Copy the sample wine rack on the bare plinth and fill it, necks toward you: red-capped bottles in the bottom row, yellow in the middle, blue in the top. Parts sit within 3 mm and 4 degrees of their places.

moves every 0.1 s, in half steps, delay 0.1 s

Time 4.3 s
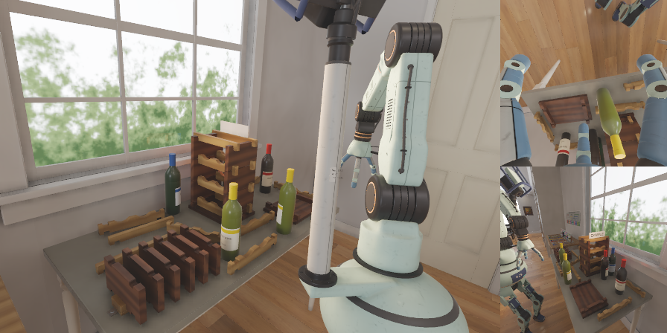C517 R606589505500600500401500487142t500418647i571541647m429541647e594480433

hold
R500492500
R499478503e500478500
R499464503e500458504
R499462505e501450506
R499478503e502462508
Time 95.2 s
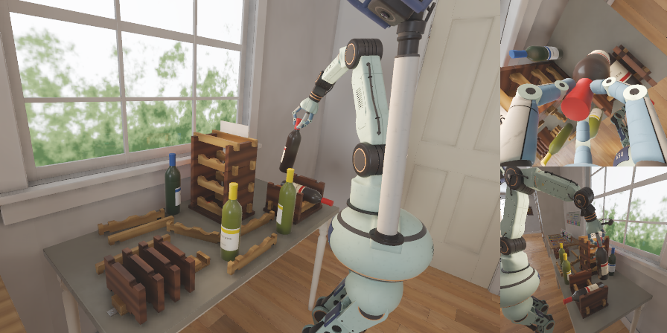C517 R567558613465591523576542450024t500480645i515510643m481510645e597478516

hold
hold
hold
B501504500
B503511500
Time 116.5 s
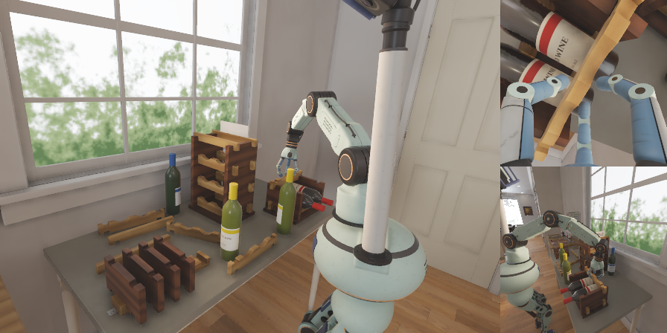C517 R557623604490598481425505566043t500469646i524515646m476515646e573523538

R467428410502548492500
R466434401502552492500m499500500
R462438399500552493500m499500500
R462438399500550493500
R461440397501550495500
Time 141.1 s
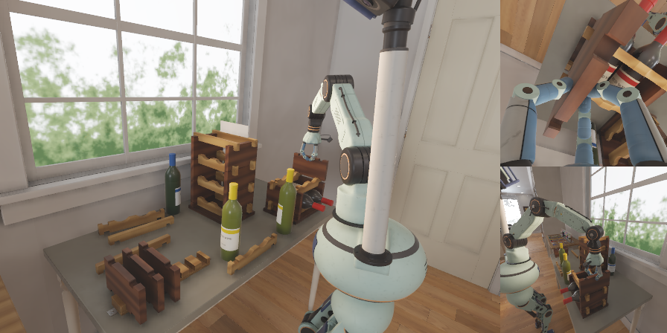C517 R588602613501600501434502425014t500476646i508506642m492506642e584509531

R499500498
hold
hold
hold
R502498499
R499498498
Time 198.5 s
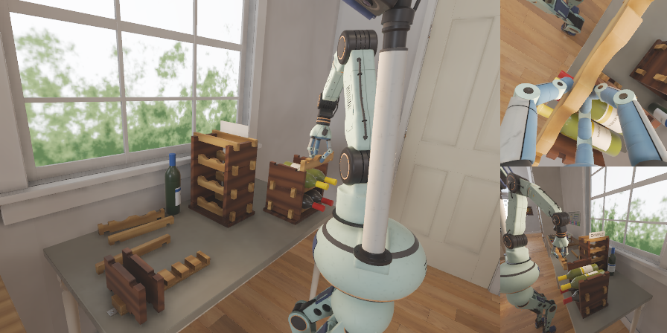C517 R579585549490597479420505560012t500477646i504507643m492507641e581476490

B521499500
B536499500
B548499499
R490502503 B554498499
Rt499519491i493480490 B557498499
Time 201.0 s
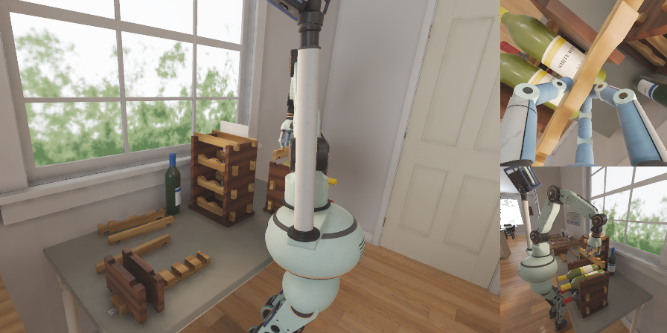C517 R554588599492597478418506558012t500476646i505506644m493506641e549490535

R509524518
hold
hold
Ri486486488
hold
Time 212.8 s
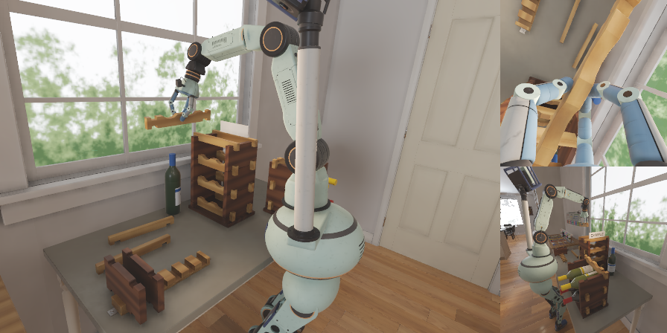C517 R435544533472594482429492570014t500477646i507507642m492507642e522475494

R610480551
R612484550499496498500
R615486547499496498500
R615490547498496497500
R615492547497496495500
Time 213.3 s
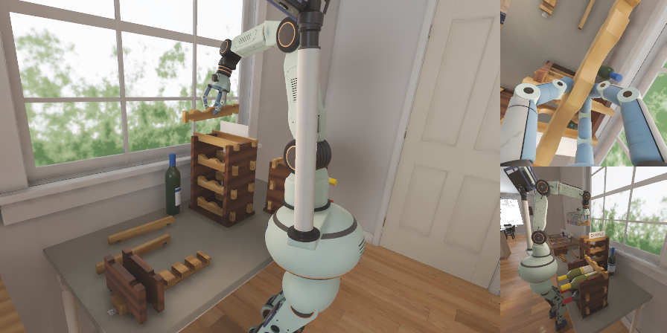C517 R465539547473594480427493567014t500477646i508507642m492507642e534471490

R617492546495494496500
R617494544495494496500
R617500544492494495500
R616506542492494495500
R615516540492494495500
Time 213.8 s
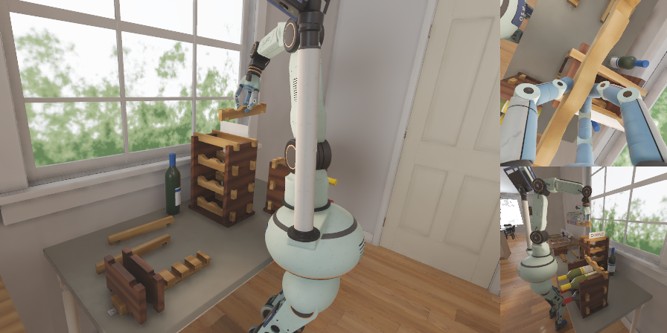C517 R497537558476594475423497564014t500477646i508507642m492507642e538471492

R616526537
R612540535499500494500
R608554533501504495500
R603564531501508495500
R600568531501510495500
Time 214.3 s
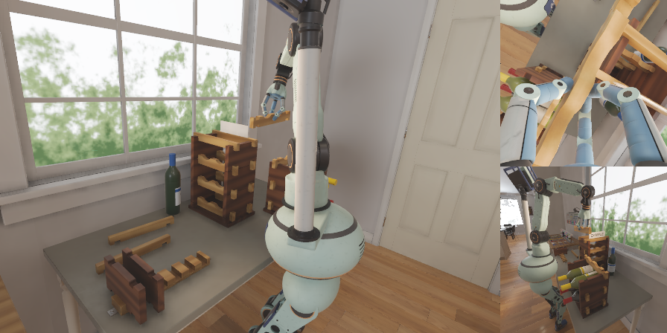C517 R528546568478593472422501563014t500477646i508507642m492507642e542472501

R600570531499508494500
R599570529498506497500
R600574531496502498500
R597574530
R595580529496496500500
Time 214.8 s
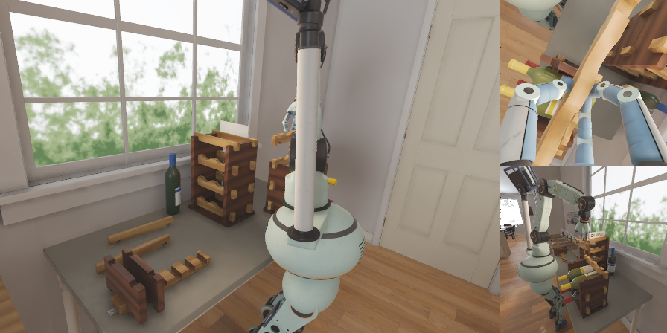C517 R555565576479593471427504568014t500477646i508507642m492507642e550477515

R589582528492494502500
R584584527493494504500
R570578523495494503500
R546562514496494500500
R523544507
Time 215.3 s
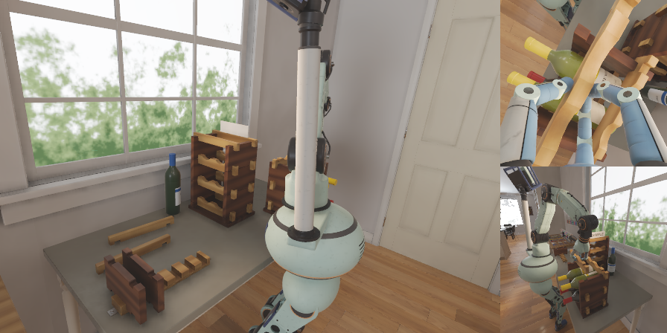C517 R578587583477591465423505564014t500477646i508507642m492507642e563490534

R508522502500500500500
hold
R500500500
hold
hold
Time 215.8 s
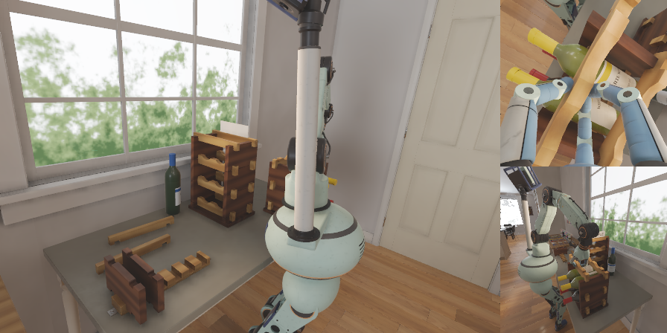C517 R581593584477590464423506563014t500477646i508507642m492507642e566494537

R498504501503500501500
R499508503505502501500
R499510503507502503500
R498510501
R500510500
R500510500
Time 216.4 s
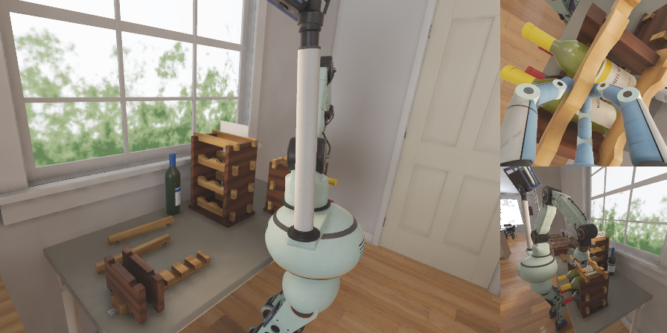C517 R580595585475591467423502564014t500477646i508507642m492507642e566493537

R500510500
R500510500
R500510500
R500512500
R500512500
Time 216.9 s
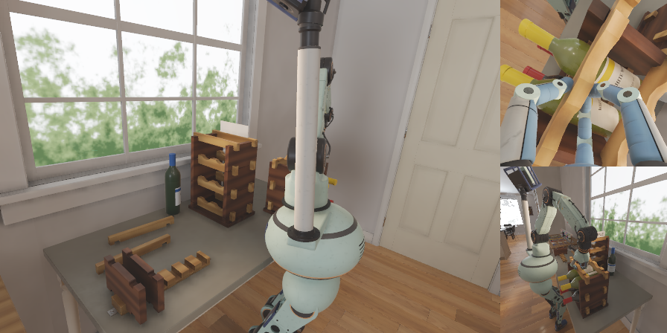C517 R580598585475591467423502564014t500477646i508507642m492507642e566494538

R499510503
R499510503
R499508503
hold
hold
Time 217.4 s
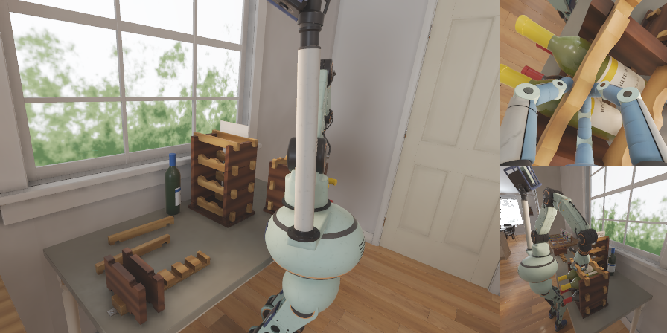C517 R580601585475591467423502564014t500476646i508507642m492506642e567496539

R500500500
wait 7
Rt500520490i501489497m498490498
Rt500508496i500496499m500497499
Rt500499500i501500500m499500500
Rt500497500i503501500m497501500
Rt500496500i504502500m496502500
hold
Rt500499500
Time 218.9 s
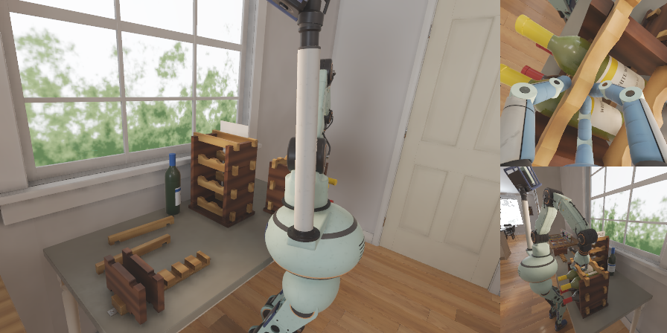C517 R580601585475591467423502564021t500472646i510509642m489508642e567496539

Rt500502500i507503502m494503502
R500498500t500499500i512505503m489505503
R496478498t500496501i513506504m487506504
R492454495i510504503m490504503
R468442475502492499500m493503502
R441440452503484498500t500499500i503501501
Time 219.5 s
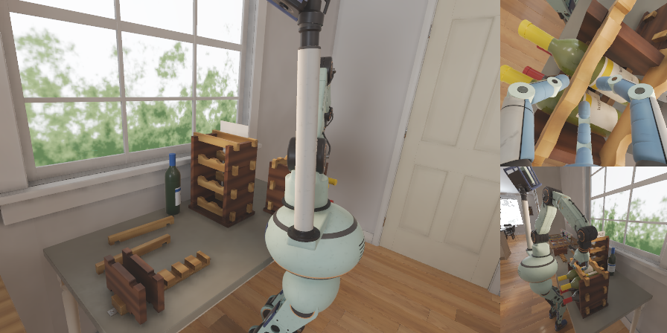C517 R580596584475591467423502564042t500469647i524515646m476515646e566493537

R419450435505478497500i502501500
R409468426505476497500
R408482425503476498500
R408488425503476498500
R407492423504476500500
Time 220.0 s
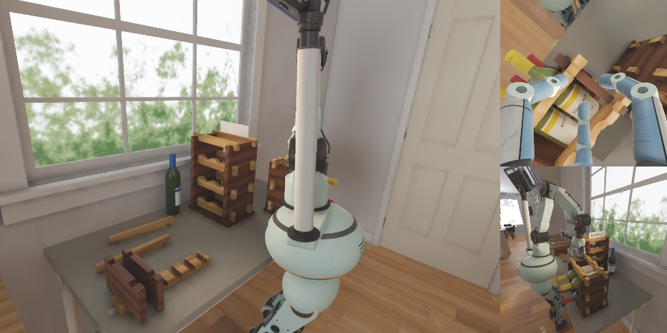C517 R559585567484593468412502548048t500468647i527516647m473516647e550478517

R408496420504476500500
R409500419506476499500
R408504418506476499500
R412508415504476500500
R414512416505476501500
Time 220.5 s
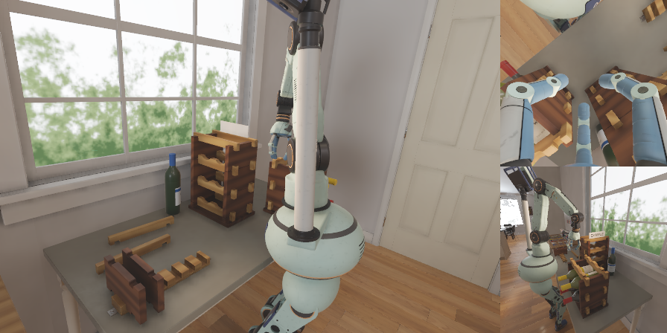C517 R533584545494596471404502526048t500468647i527516647m473516647e540471495

R414516416505476501500
R417520417505476501500
R418524414504476502500
R420526413504478502500
R421530412504478502500
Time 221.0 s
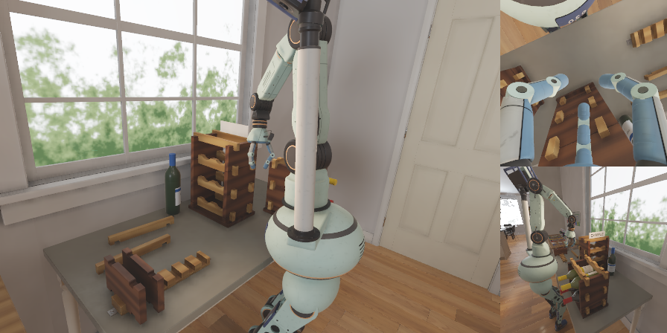C517 R510589522501597476400502503048t500468647i527516646m473516647e541469481

R421532412505476504500
R421532412505476504500
R421534412505476504500
R421534412505476504500
R421534412505476504500
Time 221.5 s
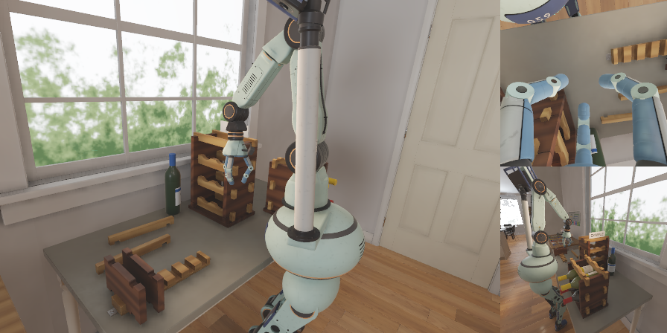C517 R489598498505598483402502481048t500468647i527516646m473516647e536470483

R420532410503476505500
R420532410503476505500
R420534410503476505500
R420532410503478505500
R421532412503478505500
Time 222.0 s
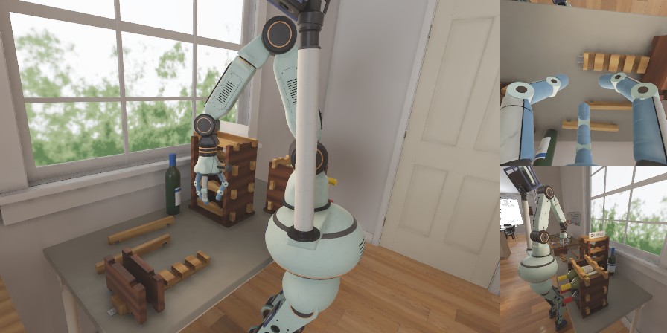C517 R468607474506599490409501459048t500468647i527516646m473516647e516475481

R421532412503476505500
R421530412503476505500
R420530410503476505500
R420532410504476507500
R418532410504476507500
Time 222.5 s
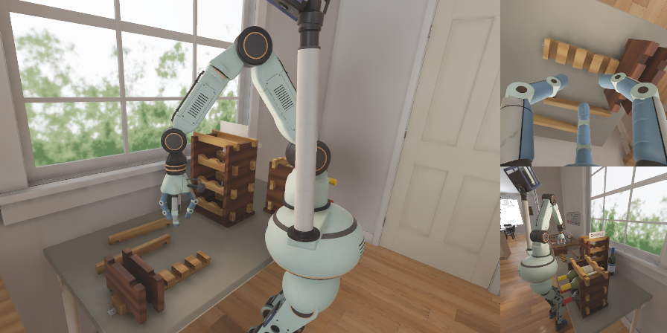C517 R447615450504600496420501440048t500468647i527516646m473516647e497486469

R422532414501478506500
R429536421501478506500
R449540442500486504500
R469544465499494503500
R486530488499498503500
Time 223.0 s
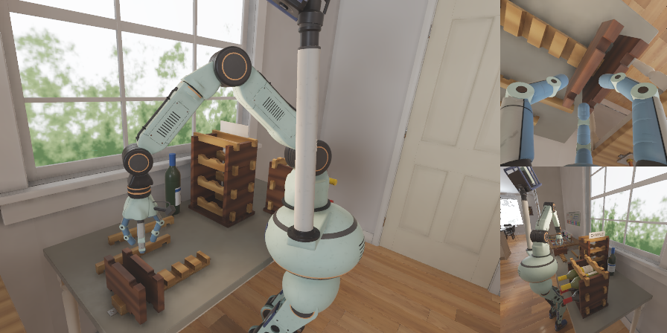C517 R427624428501600500433500425048t500468647i527516646m473516647e483501455

R496512498
hold
hold
R500520500
R500542500
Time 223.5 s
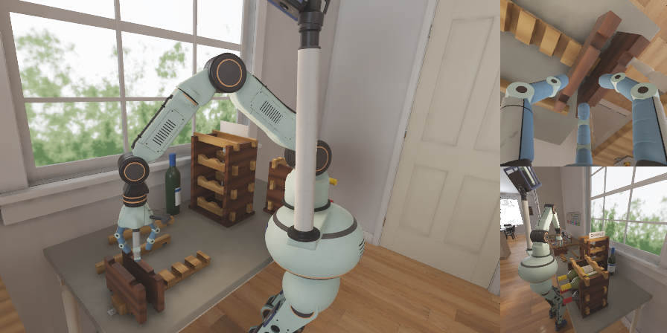C517 R426628427500600499434500425048t500468647i527516646m473516647e481504453

R498550501
R498546501t500505500i496497500m504497500
R500542500
R500536500t500505500i496497500m504497500
R500520500t500505498i494497498m506497498
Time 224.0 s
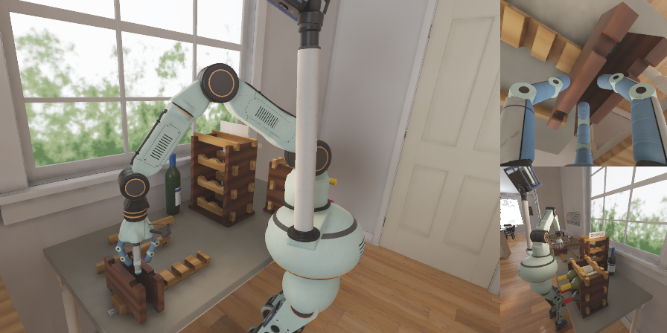C517 R425640427500600499434500425041t500472647i525514647m475514647e476511452

Rt500501500i499500500m501500500
hold
Rt500503501i498499501m503498501
Rt500505500
Rt500505500i496498500m504497500
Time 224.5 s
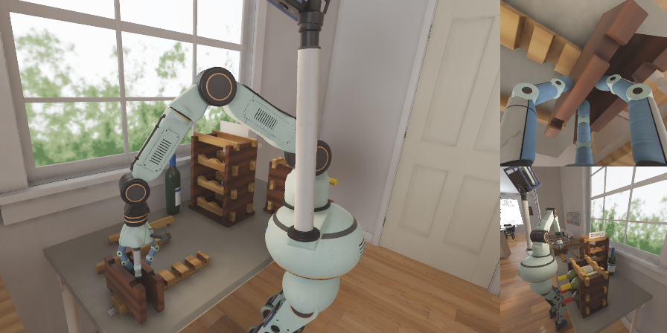C517 R425643427500600499434499425035t500475647i522513646m478513647e475513451

Rt500501500i496497500m505497500
Ri496497500m501500500
Ri496497500
Ri495497499m499500499
Ri495496499
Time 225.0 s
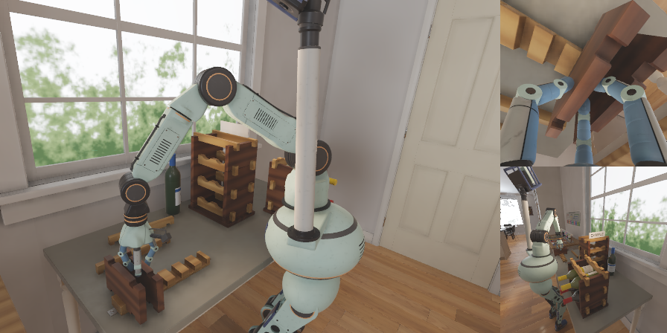C517 R425643427500600499434499425027t500477647i517510647m482511647e475513451

Ri495496499
Ri495496499
Ri495496499
Ri495496499
Ri495496499
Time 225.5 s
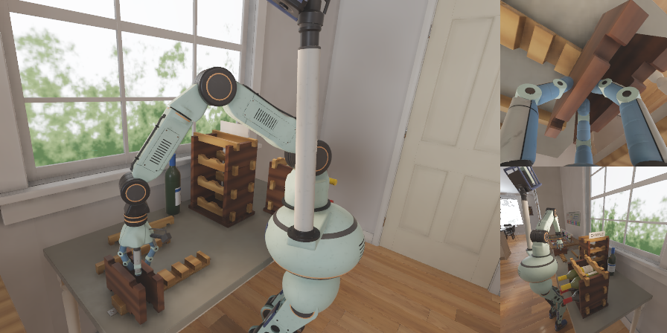C517 R425643427500600499434499425025t500476647i513509647m482511646e475513451

Ri495495499
Ri494495499
Ri494495499
Rt500504499i497496498m501499500
Rt500511496i489491492m510494496
